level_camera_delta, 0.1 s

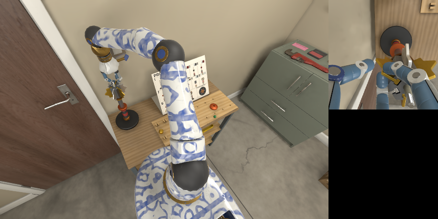R -257 534 572, 2 99 11, -1 11 -99, 12, tips 0 -24 146, 9 3 147, -8 3 147. Base. Head -29 54. Camera 867, 0 81 58, 100 0 0

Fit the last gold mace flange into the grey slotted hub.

R500500502t500500500i500500500m500500499 B500500500 E500500
